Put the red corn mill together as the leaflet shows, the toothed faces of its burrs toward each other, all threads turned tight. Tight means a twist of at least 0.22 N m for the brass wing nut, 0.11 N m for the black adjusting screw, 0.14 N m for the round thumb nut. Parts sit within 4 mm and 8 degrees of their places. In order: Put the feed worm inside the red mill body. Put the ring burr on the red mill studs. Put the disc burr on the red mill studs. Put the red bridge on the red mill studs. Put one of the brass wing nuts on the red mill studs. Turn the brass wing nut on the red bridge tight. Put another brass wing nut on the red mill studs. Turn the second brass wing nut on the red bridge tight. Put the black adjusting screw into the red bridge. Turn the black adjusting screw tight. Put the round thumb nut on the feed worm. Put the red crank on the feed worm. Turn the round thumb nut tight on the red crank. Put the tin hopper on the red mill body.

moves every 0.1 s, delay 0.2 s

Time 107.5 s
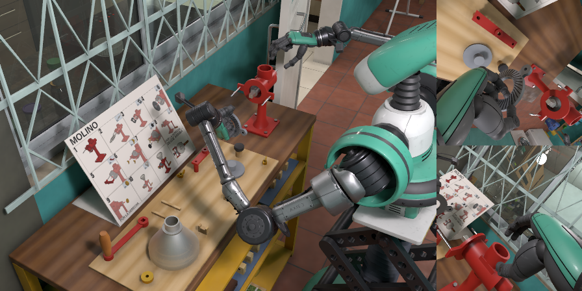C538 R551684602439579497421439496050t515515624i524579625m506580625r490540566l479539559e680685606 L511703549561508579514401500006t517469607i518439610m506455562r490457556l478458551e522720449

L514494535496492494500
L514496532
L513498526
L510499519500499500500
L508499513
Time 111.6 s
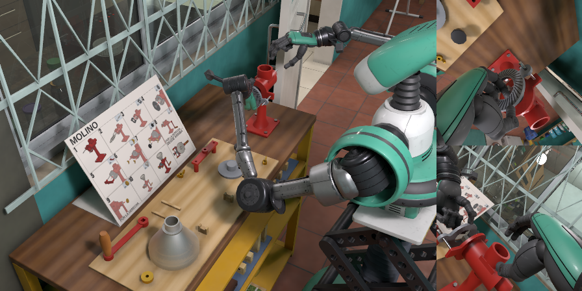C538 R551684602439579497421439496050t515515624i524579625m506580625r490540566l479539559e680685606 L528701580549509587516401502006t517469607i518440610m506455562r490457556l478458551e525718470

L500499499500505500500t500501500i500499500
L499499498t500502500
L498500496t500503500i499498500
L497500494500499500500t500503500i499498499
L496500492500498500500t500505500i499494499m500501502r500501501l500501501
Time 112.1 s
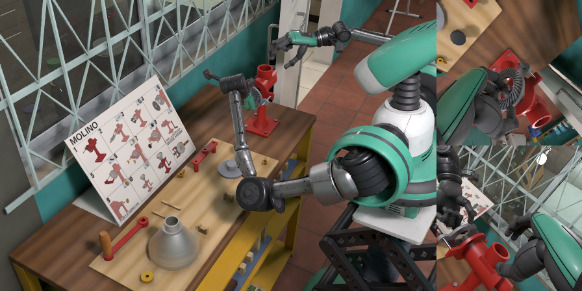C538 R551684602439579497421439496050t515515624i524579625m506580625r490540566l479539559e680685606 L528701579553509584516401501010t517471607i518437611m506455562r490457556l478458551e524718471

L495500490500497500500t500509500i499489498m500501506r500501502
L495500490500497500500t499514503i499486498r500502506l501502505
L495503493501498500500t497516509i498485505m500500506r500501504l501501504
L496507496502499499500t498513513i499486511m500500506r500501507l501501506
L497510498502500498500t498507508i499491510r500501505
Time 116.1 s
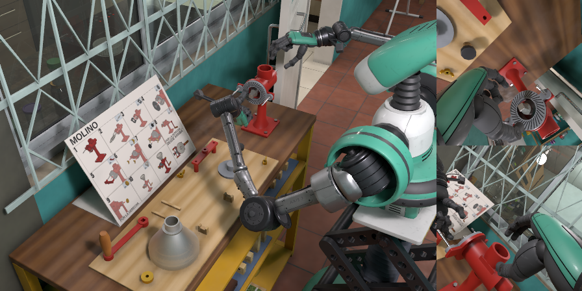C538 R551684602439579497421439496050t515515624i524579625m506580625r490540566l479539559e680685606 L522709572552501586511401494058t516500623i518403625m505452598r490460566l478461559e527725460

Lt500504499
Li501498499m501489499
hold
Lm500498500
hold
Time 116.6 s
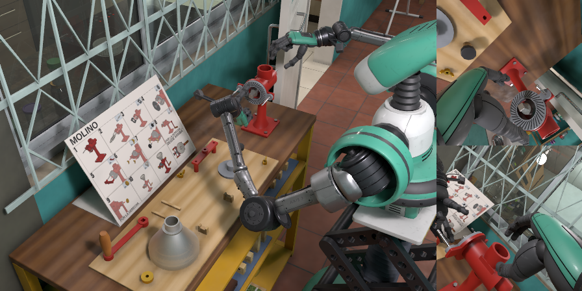C538 R551684602439579497421439496050t515515624i524579625m506580625r490540566l479539559e680685606 L522709572552501586511401494096t516512623i523397625m506394625r490460566l478461559e527725460

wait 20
L500500499500501501500t500497501i500498499m500501500
L496499493501504504500t500488502i500503500m500506500
L493498486501508507500t500483502i501509500m500512500
L491497479502511510500i501507499m500512500
L492496477503513512500t499490499m500512500
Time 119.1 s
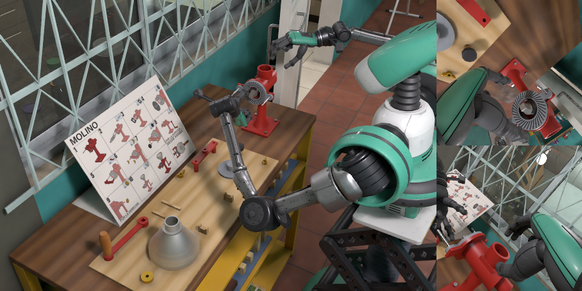C538 R551684602439579497421438496050t515515624i524579625m506580625r490540566l479539559e680685606 L521709569556503583516402493086t516502625i523404627m506399625r490460566l478461559e526724458

L494495476503514513500t499491500i500505499m500512500
L496494477503514514500t500495500i500510500m500511500
L497494478502514515500t500496500i500504500m500505500
L498494480502513516500i500504500m500503500
L499495480502512516500t500498500m500502500
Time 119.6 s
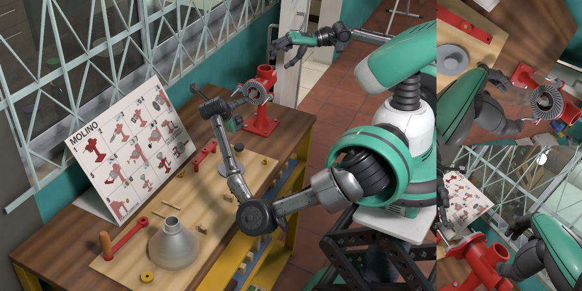C538 R551684602439579497421438496050t515515624i524579625m506580625r490540566l479539559e680685606 L518707557572514568535408482059t515490625i524416626m506417625r490460566l478461559e523720452

L500496480502511516500t501485498i499509499m500509498r500500498l501500498
L499497480501510517500t500499500i500500499m500501500r500500501l501500500
L499498481500510518500t500502500i500501500r500500501
L498500482499509518500r500500501l500500501
L497502484499509518500
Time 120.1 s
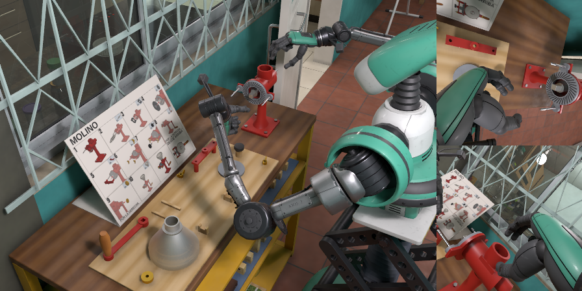C538 R551684602439579497421438496050t515515624i524579625m506580625r490540566l479539559e680685606 L517706545577537552558424470052t515486624i524418625m506419625r490460566l479461559e521717446

L496505486498508518500
L496508488497507518500
L495510491496507519500
L494511494496507519500
L494512496495506519500
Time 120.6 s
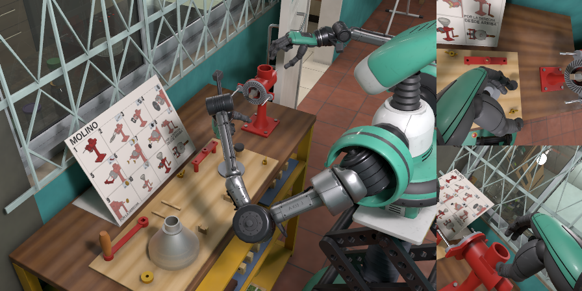C538 R551684602439579497421439496050t515515624i524579625m506580625r490540566l479539559e680685606 L515710539568560541573442464054t515488624i524419625m506418625r490460566l479461559e520713440

L495514498495505518500
L497514499494505518500
L497514500493506518500
L498514500493506519500
L498515500492505518500
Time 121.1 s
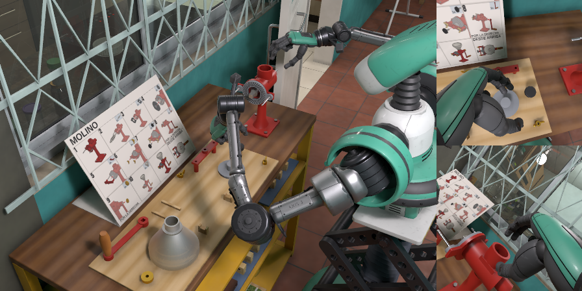C538 R551684602439579497421439496050t515515624i524579625m506580625r490540566l479539559e680685606 L512718537549583528584464460054t515488624i524419626m506418625r490460566l479461559e519711439

L499516501492505518500
L500517501492505517500
L501518502491505517500
L501518501491505517500
L501517502492505516500
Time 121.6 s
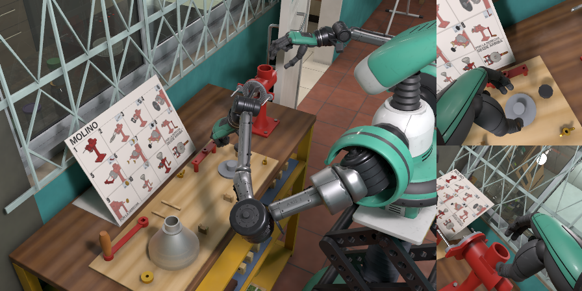C538 R551684602439579497421439496050t515515624i524579625m506580625r490540566l479539559e680685606 L510728537520597511588487455054t515488624i524419626m506418625r490460566l479461559e518710441

L501516501492504513500
L502515501493504510500
L502512500495503508500
L501507500
hold
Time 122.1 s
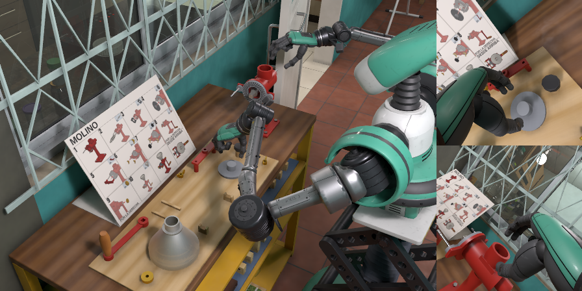C538 R551684602439579497421439496050t515515624i524579625m506580625r490540566l479539559e680685606 L510736537500600499586499449054t515488624i524419626m506418625r490460566l479461559e518711443

hold
L501500500
hold
hold
L500500500
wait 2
L499510500
L499519500
L499522500
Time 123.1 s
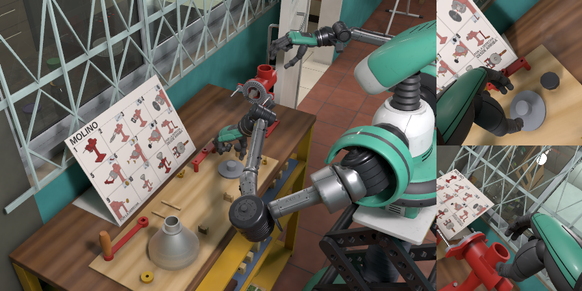C538 R551684602439579497421438496050t515515624i524579625m506580625r490540566l479539559e680685606 L510737537500600499586500449054t515488624i524419626m506418625r490460566l479461559e519712443

L499519500e502502496
L500516500
L500512500
L500510499
L500508499
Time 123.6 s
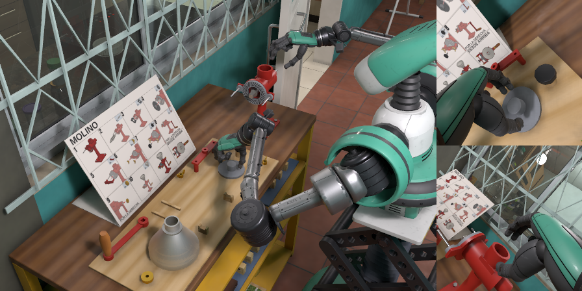C538 R551684602439579497421439496050t515515624i524579625m506580625r490540566l479539559e680685606 L510747538500600499586499449054t515488624i524419626m506418625r490460566l479461559e520714441

hold
L500501500
Li500499500
hold
Lt500496500i500503500m500503500
Lt500495500i500505500m500505500
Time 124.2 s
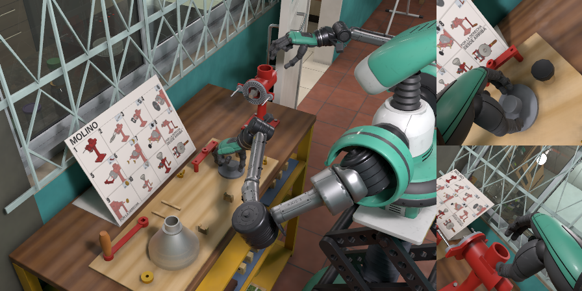C538 R551684602439579497421438496050t515515624i524579625m506580625r490540566l479539559e680685606 L509749537500600499586500449054t515488624i524419625m506419625r490460566l479461559e520715441

Lt500495500
Lt500495500i500505500m500505500
Lt500496500i500505500m500505500
Lt500496500i500505500m500505500
Lt500496500i500505500m500505500
Lt500495500i500505500m500505500
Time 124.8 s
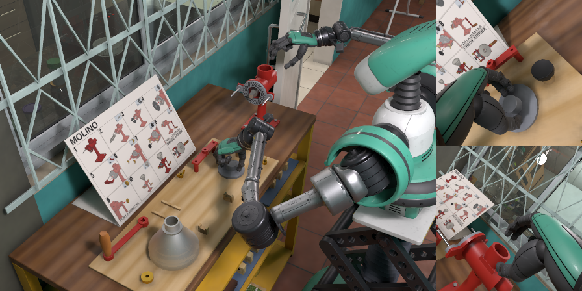C538 R551684602439579497421438496050t515515624i524579625m506580625r490540566l479539559e680685606 L510749537500600499586499449040t515482625i524426626m506427625r490460566l479461559e520715441

Lt500495500i500506500m500505500
Lt500495500i500506500m500505500
Lt500495500i500506500m500505500
Lt500494500i500506500m500505500
L500501500t500498500i500502500m500501500
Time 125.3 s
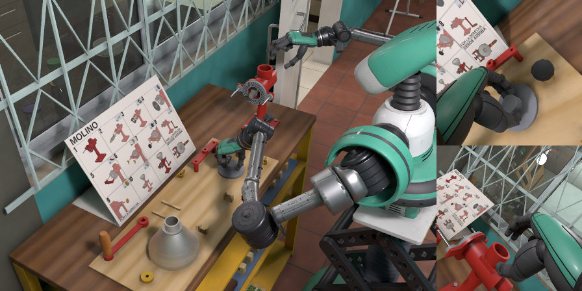C538 R551684602439579497421438496050t515515624i524579625m506580625r490540566l479539559e680685606 L509748537500600499586499449028t515477625i524434626m506434625r490460566l479461559e520715441

Lt500490497i499504498m500503498r500500499l500500499
Lt501482495i499507497m500507497r500500497l500500497
Lt502476493i498511497m500510496
Lt502478494i498511497r500500497l501499497
Li498512497m500510496r500500497l501499498
Ll501499498
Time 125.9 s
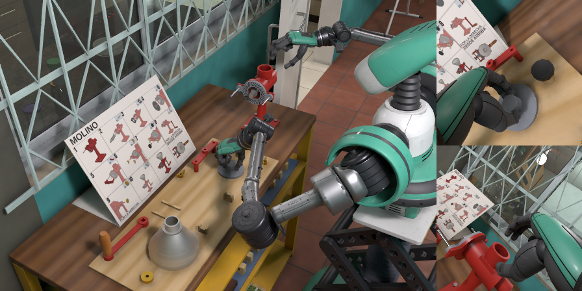C538 R551684602439579497421438496050t515515624i524579625m506580625r490540566l479539559e680685606 L509749537500600499586499449024t515474624i524435626m506435625r490460563l479461557e520715441

Lr500500497l500500498
hold
L500500500r500500497l500500498
L500497500
L500492500
L500486500m499510496r500499498l500499498
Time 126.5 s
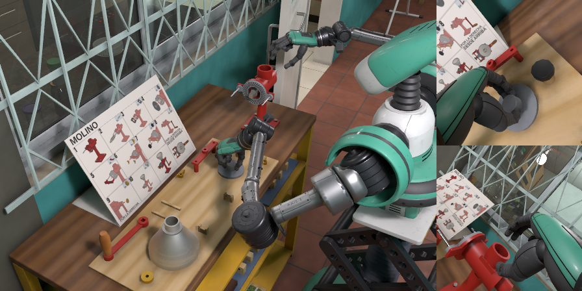C538 R551684602439579497421439496050t515515624i524579625m506580625r490540566l479539559e680685606 L510748537500600499586499450024t515475624i524436626m507435625r490460558l479460553e520715441

L499480500502499498500
L499476500505497494500
L497474499507494489500r499499499l500499499
L496475499509492486500
L495476499510492484500
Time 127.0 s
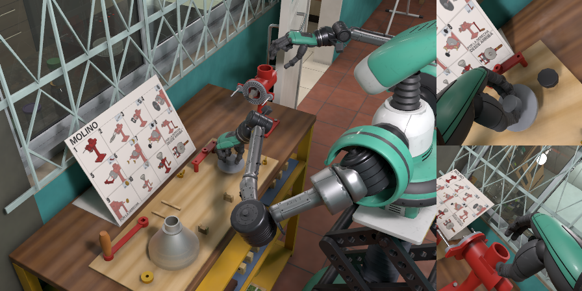C538 R551684602439579497421438496050t515515624i524579625m506580625r490540566l479539559e680685606 L509738538511599506589493454024t515474624i524436626m506435625r490459556l478458551e519713441

L496477500510492484500r500498500
L495478501510492484500
L495480502510492484500
L495482503510492484500
L495483505509492484500e500500500
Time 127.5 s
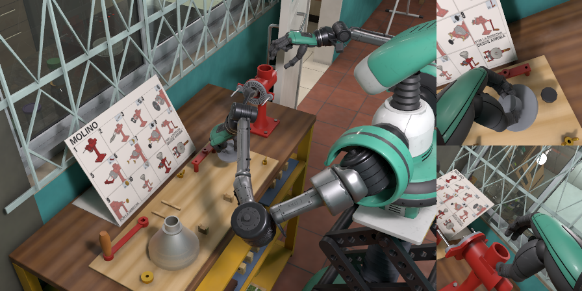C538 R551684602439579497421439496050t515515624i524579625m506580625r490540566l479539559e680685606 L508728539536590526590475464024t515474624i524436626m506435625r490457556l478458550e519712439

L496484506509491483500e500500502
L497484507509491483500
L499486507508492483500
L499487508508492483500
L500487509508491483500
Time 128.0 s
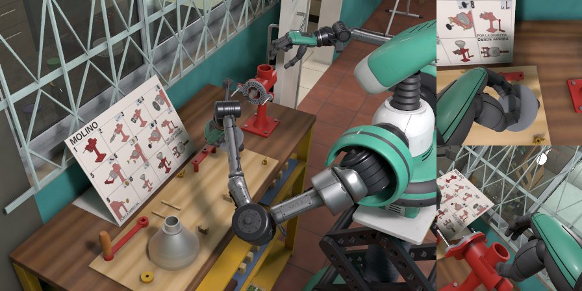C538 R551684602439579497421439496050t515515624i524579625m506580625r490540566l479539559e680685606 L507721543553573543585455472024t514474624i524436626m506435625r490457556l478458550e520713440

L502488510507491483500t504479494
L503489511507491483500
L505490511507491483500
L505492512507490483500
L506492512507490483500
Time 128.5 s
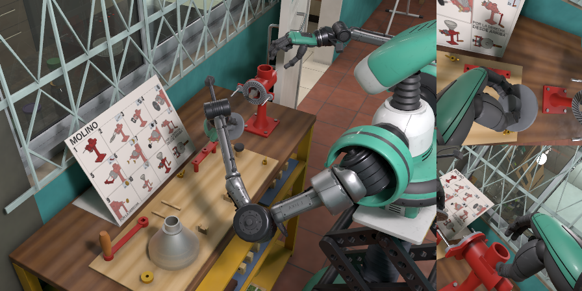C538 R551684602439579497421439496050t515515624i524579625m506580625r490540566l479539559e680685606 L508715549563549560572435477024t515474624i524435626m506435625r490457556l478458550e521717444

L507493513506490483500
L509493514506490483500
L510495515506490483500
L511496516506490484500
L511497516506490484500
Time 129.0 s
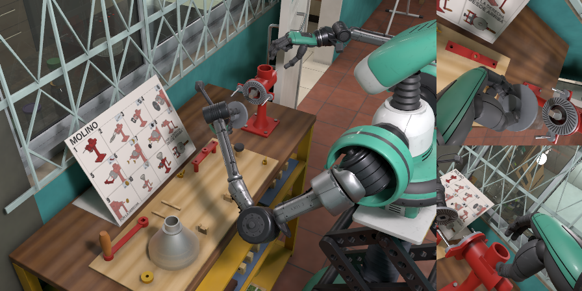C538 R551684602439579497421439496050t515515624i524579625m506580625r490540566l479539559e680685606 L512711556562523575553418481024t515474624i524435626m506435625r490457556l478458550e525722447

L510498515505491486500
L510499514505492488500
L509499512504494491500
L508499511502496493500
L507499511
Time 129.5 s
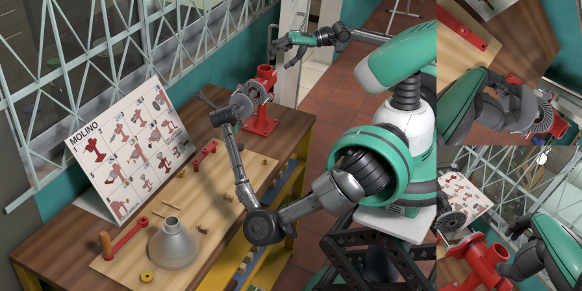C538 R551684602439579497421439496050t515515624i524579625m506580625r490540566l479539559e680685606 L517709565552502585535408481024t515474624i524435626m506435625r490457556l478458550e529728451

L507499511
L505499507
hold
hold
hold
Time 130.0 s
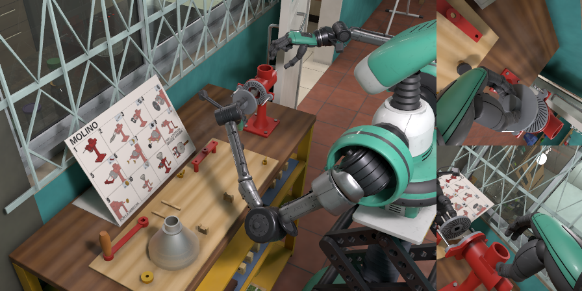C538 R551684602439579497421439496050t515515624i524579625m506580625r490540566l479539559e680685606 L519709569552501586534408481024t515474624i524435626m506435625r490457556l478458550e530729454

hold
hold
L500498499
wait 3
L502499502498499496500
L504499504496499491500
L505498506494499488500
L505498506493498487500
